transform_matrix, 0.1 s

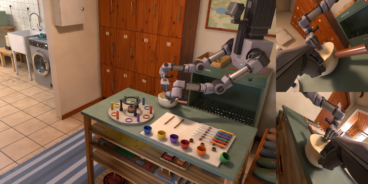R 626 -83 68, 0 30 -95, 1 95 30, 0, tips 14 41 123, 21 53 125, 5 55 126, -12 41 57, -27 39 52. L 621 82 67, 1 -31 -95, -6 95 -31, 0, tips 15 -43 123, 21 -56 125, 5 -56 125, -11 -40 60, -27 -38 54. Base. Camera 1049 1809 931, -8 -91 -41, -100 7 3
right matrix: -1.000 0.010 -0.001 0.626 0.009 0.953 0.302 -0.083 0.004 0.302 -0.953 0.068; gripper: 0.000; thumb: 0.014 0.041 0.123; index: 0.021 0.053 0.125; middle: 0.005 0.055 0.126; ring: -0.012 0.041 0.057; little: -0.027 0.039 0.052
left matrix: -0.998 -0.065 0.014 0.621 -0.066 0.948 -0.311 0.082 0.007 -0.311 -0.950 0.067; gripper: 0.000; thumb: 0.015 -0.043 0.123; index: 0.021 -0.056 0.125; middle: 0.005 -0.056 0.125; ring: -0.011 -0.040 0.060; little: -0.027 -0.038 0.054
base: 0.000 0.000 0.000

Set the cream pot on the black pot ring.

right matrix: -1.000 0.011 -0.001 0.627 0.010 0.953 0.303 -0.082 0.004 0.303 -0.953 0.075; thumb: 0.021 0.076 0.103; index: 0.019 0.032 0.115; middle: 0.005 0.036 0.114; ring: -0.011 0.041 0.057; little: -0.027 0.039 0.051
left matrix: -0.998 -0.065 0.014 0.623 -0.066 0.948 -0.312 0.083 0.007 -0.312 -0.950 0.074; thumb: 0.021 -0.077 0.103; index: 0.020 -0.037 0.116; middle: 0.005 -0.038 0.114; ring: -0.011 -0.041 0.057; little: -0.027 -0.039 0.052
